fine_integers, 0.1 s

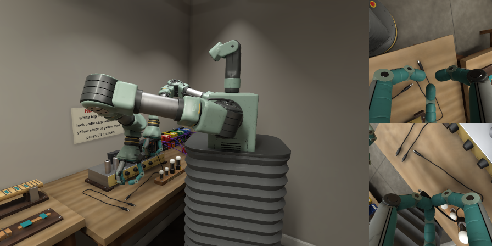R 404 -6 151, 1 34 -94, -4 -94 -34, 2, tips 0 -6 127, 10 4 131, -10 4 131. L 408 216 116, 2 34 -94, 6 94 35, 20, tips 0 18 132, 16 -9 132, -16 -9 132. Base. Camera 22 848 482, 23 -96 -17, -97 -24 1
40446,-559,15141,-27894,555,-89,174,0,-564,12734,984,424,13134,-958,367,13120,40785,21597,11627,991,30791,5483,2036,0,1795,13237,1578,-919,13230,-1602,-890,13218,0,0,0

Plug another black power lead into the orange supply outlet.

39719,-7602,15724,-27929,536,-47,0,0,-145,12558,-354,-215,12006,386,-212,12070,42853,14764,11198,861,30821,5488,2059,0,1848,13263,1623,-969,13258,-1586,-924,13215,-8,13,2
